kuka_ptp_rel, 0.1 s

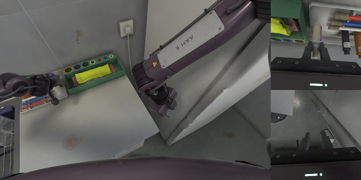R joints 121 3 -139 116 -64 21 -41, 363 -171 128, -8 -47 -88, 75 -61 26, 32. L joints 67 75 -91 104 -32 -43 123, 570 415 106, 65 29 -71, -41 91 0, 21. Torso joints 758. Base. Camera 127 -1 657, 56 -3 -83, -5 -100 0

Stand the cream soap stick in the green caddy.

R: PTP_REL {A1 -0.02, A2 0.01, A3 -0.05, A4 -0.07, A5 0.02, A6 0.01, A7 -0.08}
L: PTP_REL {A1 1.48, A2 -0.83, A3 1.71, A4 0.49, A5 -4.06, A6 0.24, A7 1.46}
L: GRIP(14.3)
